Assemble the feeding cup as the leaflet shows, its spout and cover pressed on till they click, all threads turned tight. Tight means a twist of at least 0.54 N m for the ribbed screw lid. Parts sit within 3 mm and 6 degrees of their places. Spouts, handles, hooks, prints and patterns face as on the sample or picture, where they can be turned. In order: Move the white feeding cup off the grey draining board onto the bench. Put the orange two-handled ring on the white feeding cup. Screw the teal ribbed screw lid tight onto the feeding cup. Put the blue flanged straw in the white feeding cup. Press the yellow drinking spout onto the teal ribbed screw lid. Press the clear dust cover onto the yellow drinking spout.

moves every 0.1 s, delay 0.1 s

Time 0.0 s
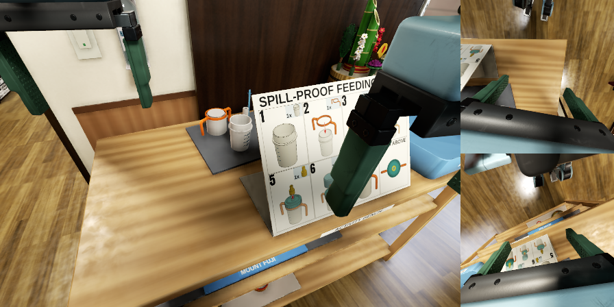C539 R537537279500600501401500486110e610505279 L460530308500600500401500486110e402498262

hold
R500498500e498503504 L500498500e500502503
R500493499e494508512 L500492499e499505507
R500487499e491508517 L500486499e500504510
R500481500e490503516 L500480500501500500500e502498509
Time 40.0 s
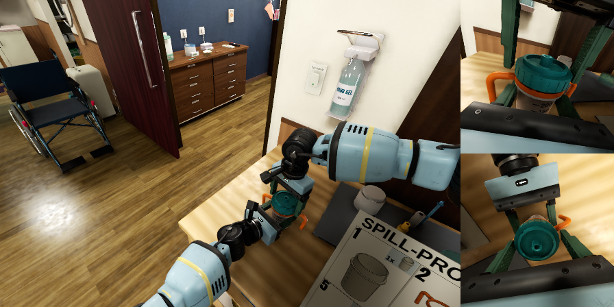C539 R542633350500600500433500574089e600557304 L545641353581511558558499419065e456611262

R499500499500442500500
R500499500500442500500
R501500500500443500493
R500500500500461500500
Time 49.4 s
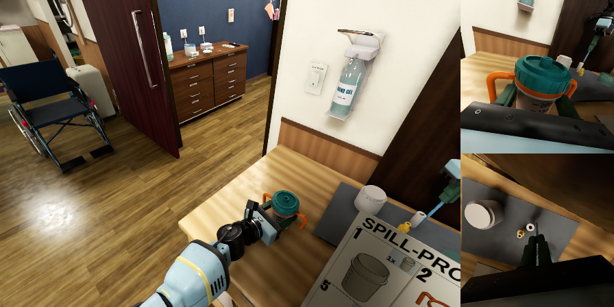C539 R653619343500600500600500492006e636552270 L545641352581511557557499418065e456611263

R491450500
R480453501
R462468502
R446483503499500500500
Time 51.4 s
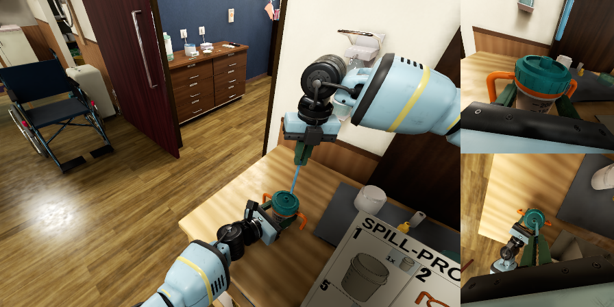C539 R543591351501600500600499491006e604542302 L546641352581511557557499418065e456611263

R499511500
R501504500
hold
hold
R501501500
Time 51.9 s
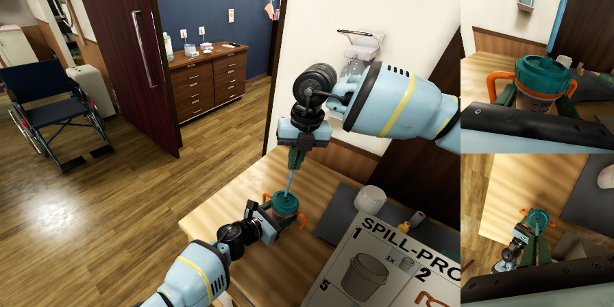C539 R542595351500600500600500491006e602544303 L545641353581511557557499418065e456611263

R503502501
R504503502
R502504501
R500505500
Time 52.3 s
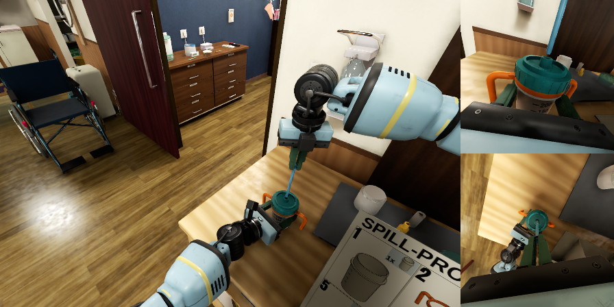C539 R543596351500600500600500491006e602544303 L545641353581511557557499418065e456611263

R500505500
R500505500
R500505500
R500504500
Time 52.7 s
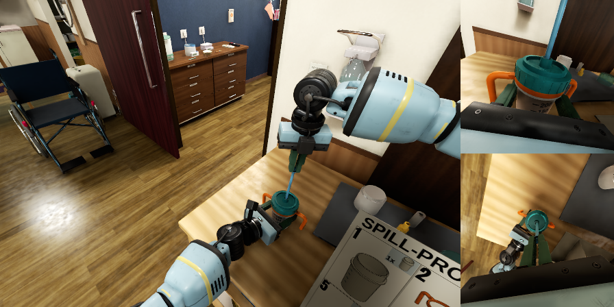C539 R543599351500600500600500491006e603545303 L545641353581511557557499418065e456611263

R500502500
hold
hold
R500507500
R500516500
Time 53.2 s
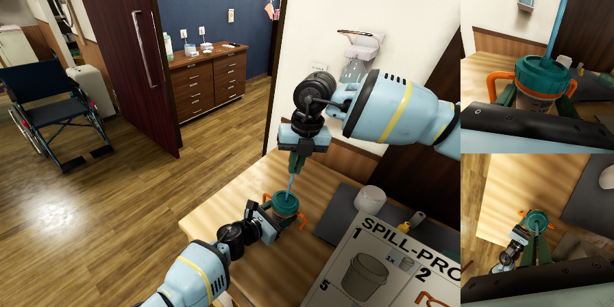C539 R543599351500600500600500491006e603546303 L545641353581511557557499418065e456611263

R500525500
R499531500
R499533500
R499533500e498511501
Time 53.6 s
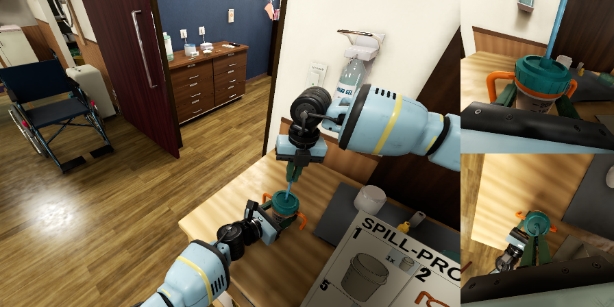C539 R543611351500600500600500492006e602552303 L545641353581511557557499418065e456611263

R500529500
R500523500
R500517500500500500500
R500514500
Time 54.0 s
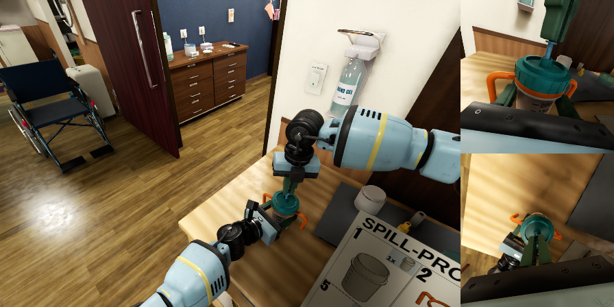C539 R542622351500600500600500492006e601556303 L546641352581511557557499418065e456611263

R500508500
R500503500500500500515
hold
hold
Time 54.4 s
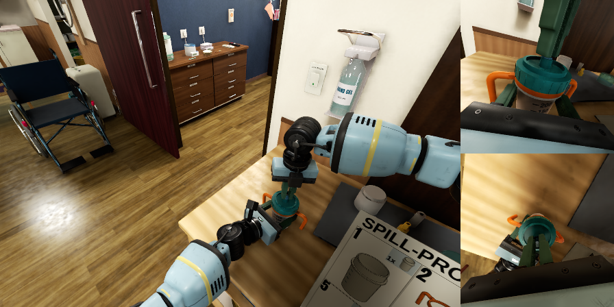C539 R542625351500600500600500492021e601557303 L546641352581511557557499418065e456611263

hold
R500498500
R500492500
R503485500
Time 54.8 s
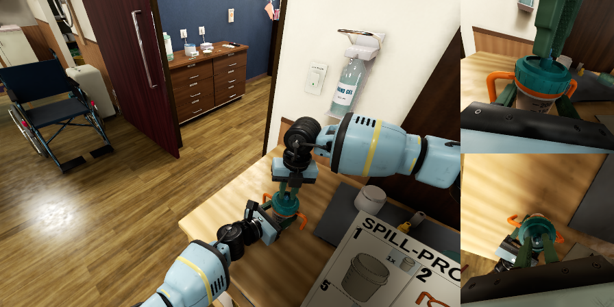C539 R542625350500600500600500492021e601556303 L545641352581511557557499418065e456611263

R515478498500502500500
R529475496500503500500
R543488495500504500500
R553506494500506500508
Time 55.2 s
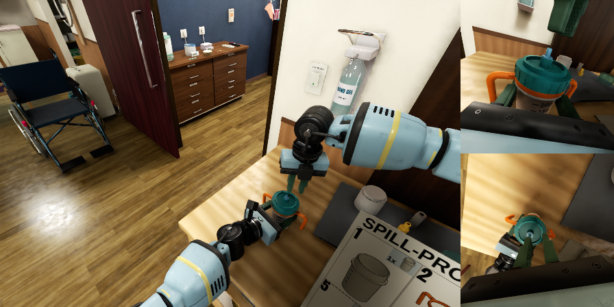C539 R549616350500600500599500489021e607553300 L546641352581511557557499418065e456611263

R558514493500507500500
R558514493500506500500
R557514493500506500500e528499472
R557515493500506500500
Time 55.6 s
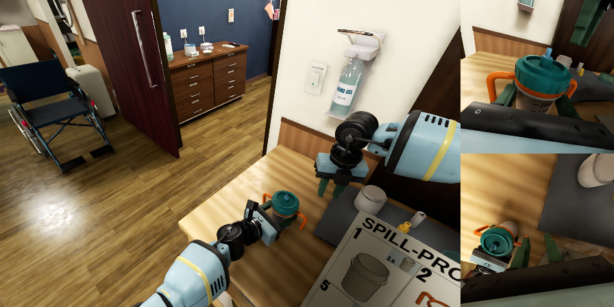C539 R576621346500600500598500479029e625553285 L545641352581511557557500418065e456611263

R557514494500506500500
R557515493500506500500
R558514494500507500500
R558514494500506500500
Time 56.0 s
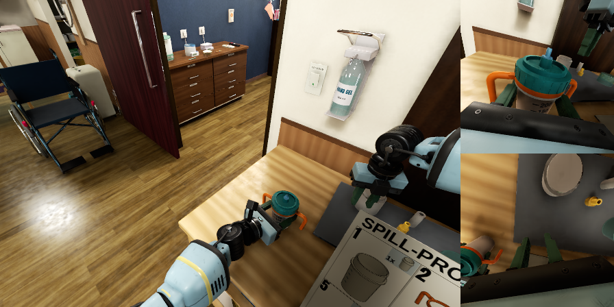C539 R601628343500600500596500470029e633554274 L545641352581511557557499418065e456611263

R557514494500506500500
R556514493500506500500
R552515494500506500500
R546516495501505499500
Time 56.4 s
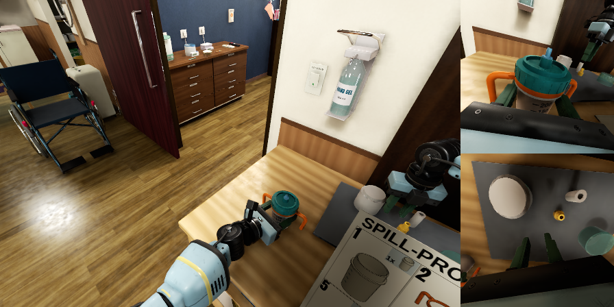C539 R623633341500600499593500463029e636555269 L545641352581511557557499418065e456611263

R528517497501503499500
R511517499
R501510500
R499503500
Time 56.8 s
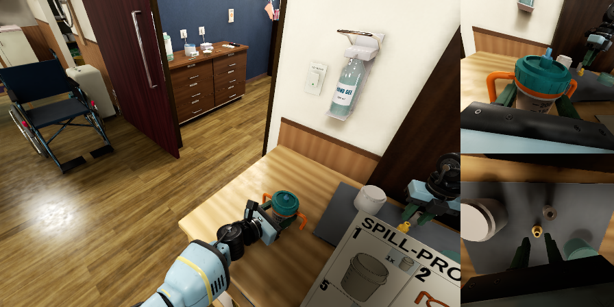C539 R636640339500600500591500458029e637557268 L545641353581511557557500418065e456611263

hold
R500500500
R500501500500500500494
R500508501e498499505
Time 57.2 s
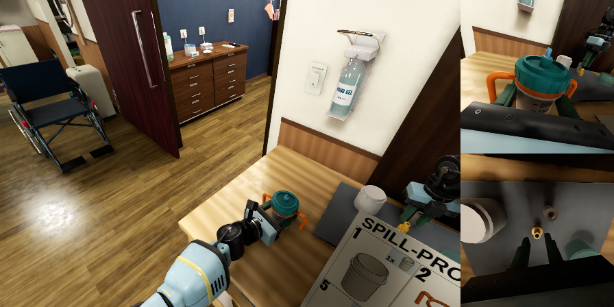C539 R636641339501600500591499458029e637557268 L545641353581511557557499418065e456611263

R501515501
R500517501
R500517500
R500511500
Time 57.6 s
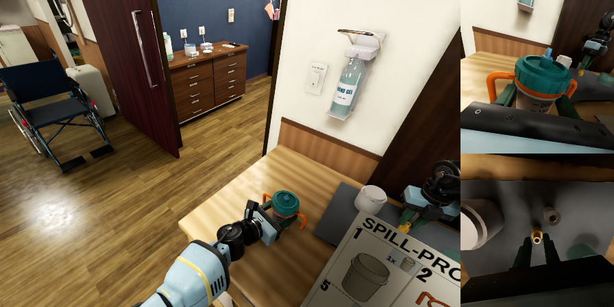C539 R636647339500600500591500458023e635559270 L545641352581511557557499418065e456611263

R500504500500500500492
hold
R500500500500500500493
hold
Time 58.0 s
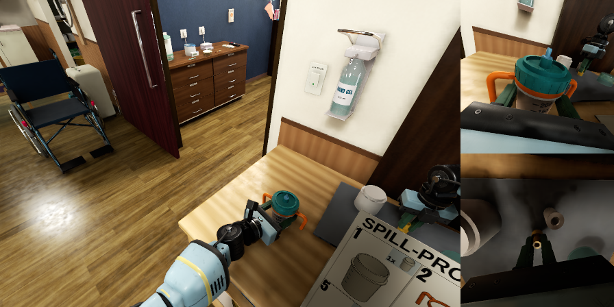C539 R636649339500600500591500458015e635559270 L545641352581511557557499418065e456611263

R500499500
R500492500
R498483501500500500494
R489472501
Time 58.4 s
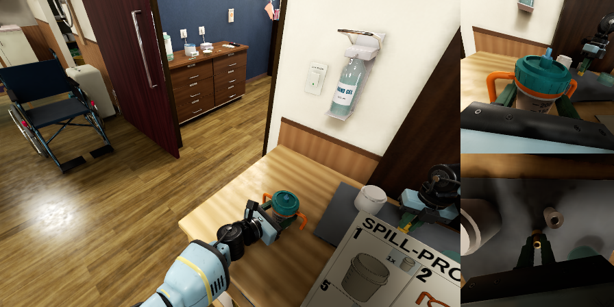C539 R636646339500600500591500458013e636558269 L545641352581511557557499418065e456611263

R476466502
R460470504
R448480505
R442485506499500500500
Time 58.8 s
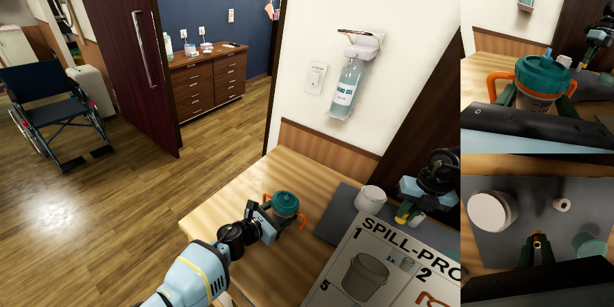C539 R623634341501600500591500458013e636555269 L545641352581511557557500418065e456611263

R441485507
R442484507e486497522
R442484507e483496525
R442484506e481497525
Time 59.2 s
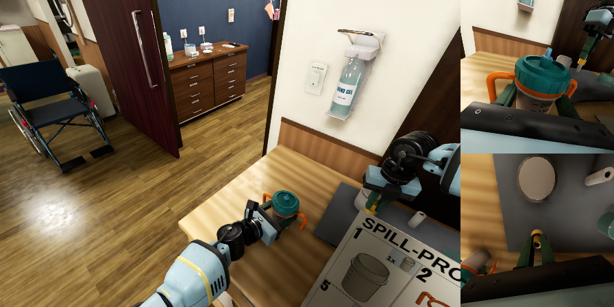C539 R601628343501600500591499458013e632554276 L545641352581511557557499418065e456611263

R442485506e478498527
R442484507
R441485506
R442484506
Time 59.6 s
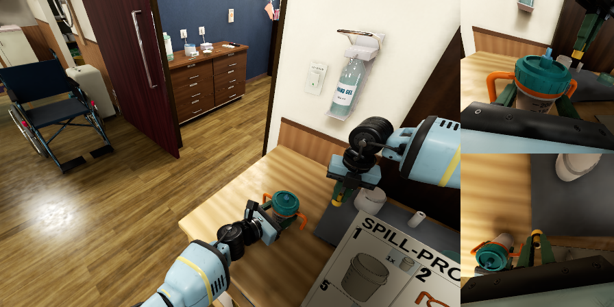C539 R575621347501600500591500458013e623553288 L546641352581511557557499418065e456611263

R443485506
R445487506
R451491505
R470502504e477499514
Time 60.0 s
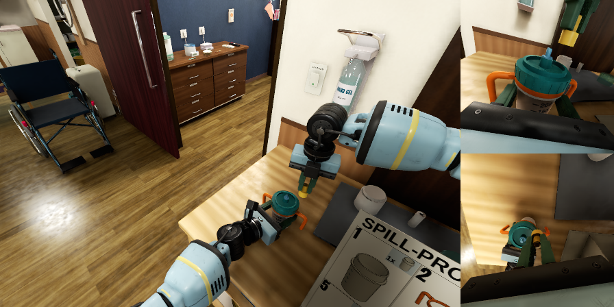C539 R550615349500600500591500458013e608552299 L546641352581511557557499418065e456611263

R489511502
R499510500
R501504500
hold
